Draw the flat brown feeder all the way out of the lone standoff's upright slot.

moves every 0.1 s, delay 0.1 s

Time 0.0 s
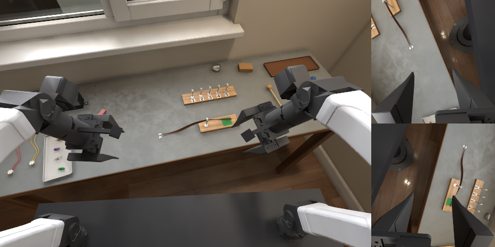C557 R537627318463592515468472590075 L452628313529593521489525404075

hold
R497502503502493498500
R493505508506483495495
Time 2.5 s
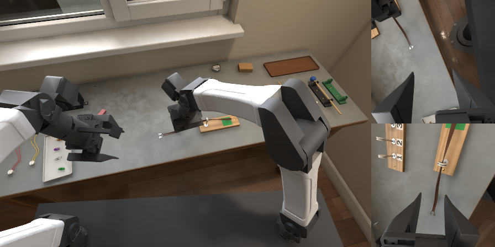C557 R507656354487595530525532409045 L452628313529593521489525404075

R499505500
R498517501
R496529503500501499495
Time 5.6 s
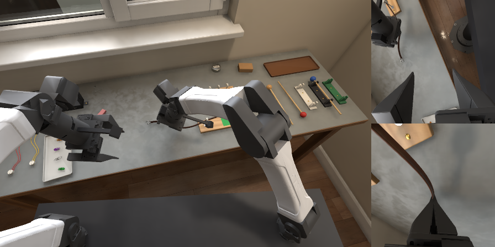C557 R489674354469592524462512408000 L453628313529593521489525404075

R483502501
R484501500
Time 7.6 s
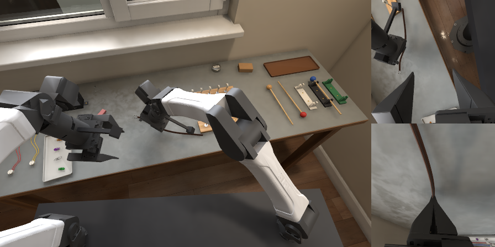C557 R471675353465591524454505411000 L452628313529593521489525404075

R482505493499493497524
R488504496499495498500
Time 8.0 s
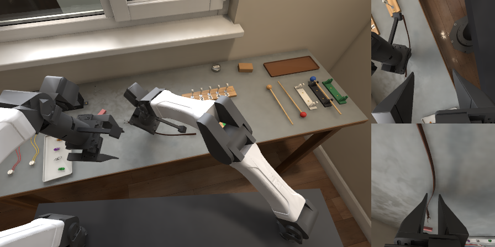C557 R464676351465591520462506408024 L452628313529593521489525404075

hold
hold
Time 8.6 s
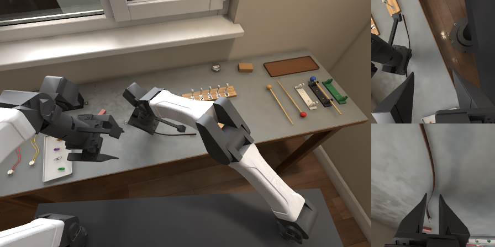C557 R464676351465592520463505407024 L453628313529593521489525404075

R509467492500499500523
R510451490
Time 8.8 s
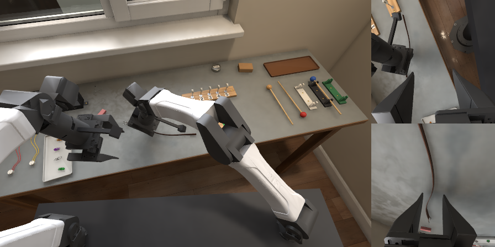C557 R465674351466592519462505407038 L452628313529593521489525404075

R510445491500499501516
R508450492
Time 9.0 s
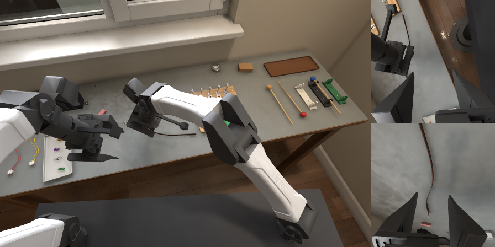C557 R468666349466592519463505407060 L452628313529593521489525404075

R507464494
R503481497
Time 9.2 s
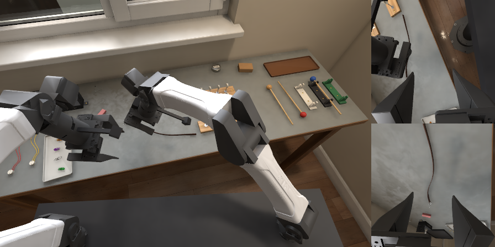C557 R469656348465592519463505407075 L452628313529593521489525404075

R501492499
hold
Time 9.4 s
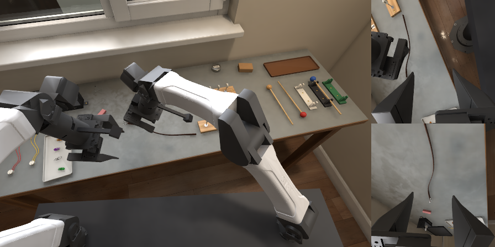C557 R470652347466592519463505407075 L452628313529593521489525404075

hold
hold
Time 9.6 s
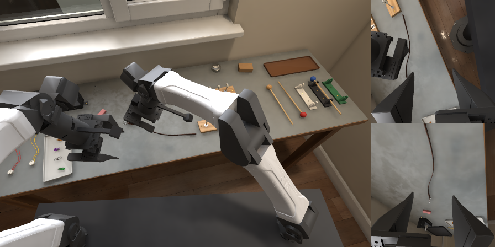C557 R470652347466592519463505407075 L452628313529593521489525404075

hold
hold
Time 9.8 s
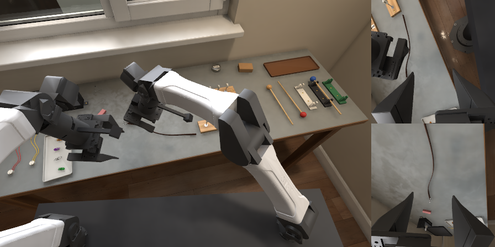C557 R470652347466592519463505407075 L452628313529593521489525404075

hold
hold
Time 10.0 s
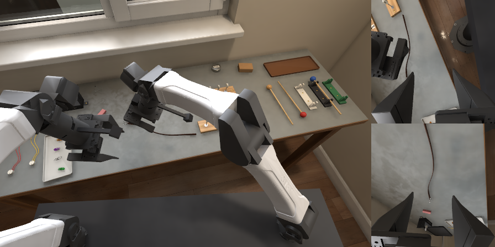C557 R470652347466592519463505407075 L452628313529593521489525404075

hold
hold
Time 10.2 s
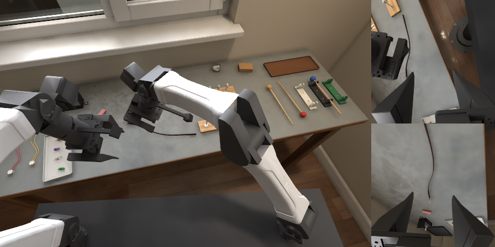C557 R470652347466592519463505407075 L452628313529593521489525404075

done
